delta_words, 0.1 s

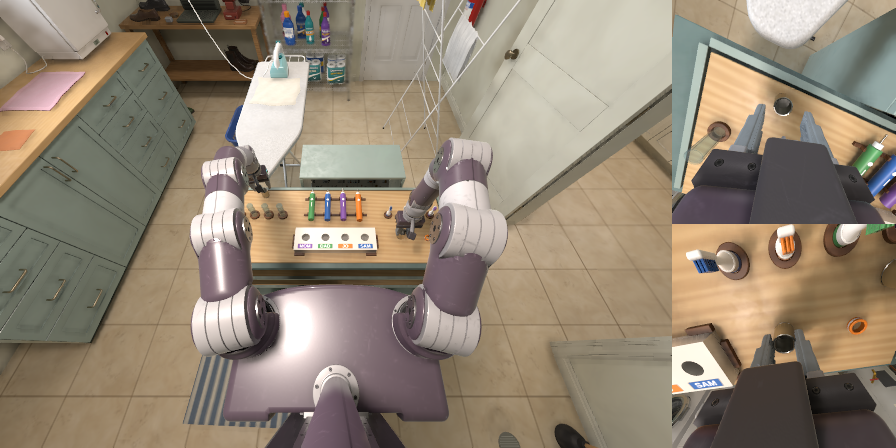R 272 809 425, 0 100 0, 100 0 -1, 31. L -326 773 631, -4 98 20, 97 -1 23, 52. Base. Head 0 60. Camera 863, 0 87 49, 100 0 0

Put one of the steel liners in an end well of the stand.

R down 2 near 1 tipaway 0 close 5 L right 0 B500500500
